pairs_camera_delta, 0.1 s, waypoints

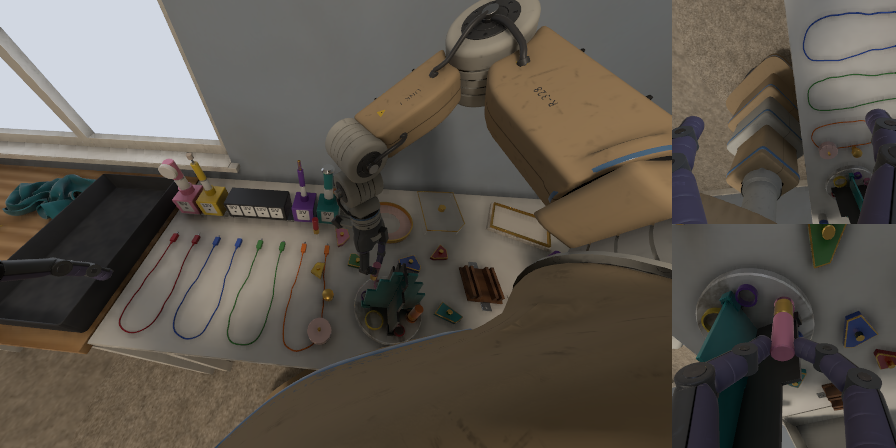R 98 98 551, 25 71 65, 53 -67 52, 14, tips 0 -17 145, 0 14 146. L -340 124 269, 0 62 79, 20 -77 61, 126, tips 0 75 146, 0 -74 147. Base. Head -29 52. Camera 610, 0 -62 -79

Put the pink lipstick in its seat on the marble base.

R: position x=+5 y=+6 z=+2 rotation rx=+0.0 ry=+0.0 rz=+0.1 grip=-14 thumb thumb_x=+0 thumb_y=+12 thumb_z=-5 index index_x=+0 index_y=-18 index_z=-8 | L: position x=+0 y=+0 z=+0 rotation rx=+0.0 ry=+0.2 rz=+0.6 thumb thumb_x=+0 thumb_y=+0 thumb_z=+0 index index_x=+0 index_y=+0 index_z=+0 | base forward=+0 left=+0 turn_left=+0.0 | head pan=+0.6 tilt=-0.1
